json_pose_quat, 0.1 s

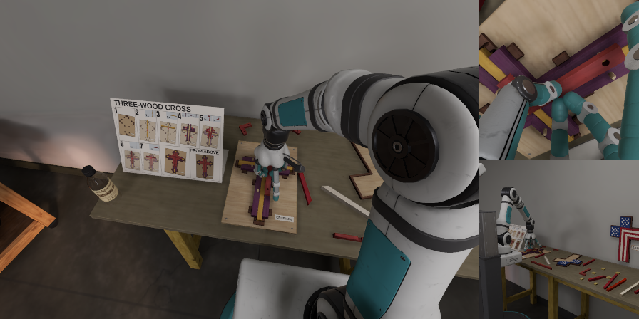R 461 169 61, 0 -1 -100, 0 100 -1, 7, tips 0 -9 145, 90 -29 145, 7 10 145, -6 10 146, -98 -32 141. Base. Camera 15 199 705, 60 9 -80, 15 -99 0
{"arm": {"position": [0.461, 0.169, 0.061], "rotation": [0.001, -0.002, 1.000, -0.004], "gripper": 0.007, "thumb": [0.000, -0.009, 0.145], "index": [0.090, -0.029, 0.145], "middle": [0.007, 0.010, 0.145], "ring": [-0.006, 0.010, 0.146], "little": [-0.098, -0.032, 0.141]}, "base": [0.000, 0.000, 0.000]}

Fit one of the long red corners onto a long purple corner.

{"arm": {"position": [0.461, 0.169, 0.058], "rotation": [0.004, -0.002, 1.000, -0.004], "gripper": 0.000, "thumb": [0.000, 0.003, 0.137], "middle": [0.001, 0.002, 0.139], "ring": [0.000, 0.000, 0.139], "little": [-0.100, -0.033, 0.140]}}
